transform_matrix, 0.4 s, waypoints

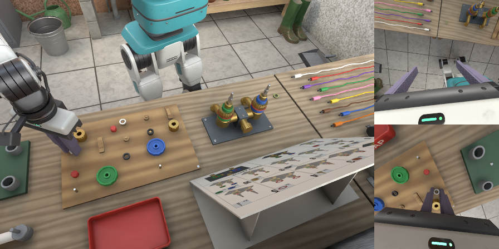R 382 -533 880, 0 0 -100, -78 -63 0, 19. L 341 228 1179, 0 0 -100, 0 -100 0, 128. Base. Camera 771 -459 1429, -43 36 -83, 57 82 6
right matrix: 0.626 -0.780 0.000 0.382 -0.780 -0.626 0.001 -0.533 -0.001 -0.001 -1.000 0.880; gripper: 0.019
left matrix: 1.000 0.000 -0.001 0.341 0.000 -1.000 -0.001 0.228 -0.001 0.001 -1.000 1.179; gripper: 0.128
base: 0.000 0.000 0.000

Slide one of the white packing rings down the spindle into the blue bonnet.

right matrix: 0.651 -0.759 0.000 0.390 -0.759 -0.651 0.000 -0.509 0.000 -0.001 -1.000 0.908; gripper: 0.000
